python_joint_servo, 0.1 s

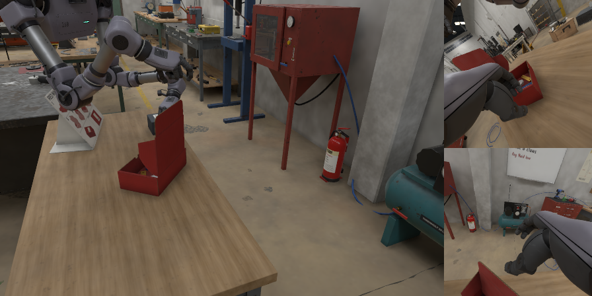R joints 25 3 117 35 -93 12, 560 -151 1187, 6 51 -86, 95 23 20, 65, tips 15 7 124, 24 87 125, 5 87 125, -11 40 66, -27 38 59. L joints 1 -5 100 51 -92 -79, 393 64 905, 3 -34 -94, -9 94 -34, 30, tips 15 -24 124, 23 -70 125, 5 -69 125, -11 -40 66, -27 -38 60. Torso joints 598. Base. Camera 979 -1101 1447, -23 86 -45, 96 27 1
right.servo_j([0.440, 0.045, 2.044, 0.616, -1.631, 0.207])
right.gripper.move(0.065)
right.move_thumb(0.015, 0.007, 0.124)
right.move_index(0.024, 0.087, 0.125)
right.move_middle(0.005, 0.087, 0.125)
right.move_ring(-0.011, 0.040, 0.066)
right.move_little(-0.027, 0.038, 0.059)
left.servo_j([0.012, -0.089, 1.745, 0.897, -1.606, -1.371])
left.gripper.move(0.030)
left.move_thumb(0.015, -0.024, 0.124)
left.move_index(0.023, -0.070, 0.125)
left.move_middle(0.005, -0.069, 0.125)
left.move_ring(-0.011, -0.040, 0.066)
left.move_little(-0.027, -0.038, 0.060)
torso.move(0.598)
base.move(0.000, 0.000, 0.000)

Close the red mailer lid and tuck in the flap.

right.servo_j([0.441, 0.041, 2.044, 0.612, -1.634, 0.206])
right.move_ring(-0.012, 0.040, 0.066)
left.servo_j([0.011, -0.086, 1.747, 0.900, -1.606, -1.370])
left.gripper.move(0.031)
left.move_index(0.022, -0.070, 0.125)
left.move_middle(0.005, -0.070, 0.125)
left.move_ring(-0.011, -0.040, 0.067)
base.move(-0.008, 0.002, -0.083)
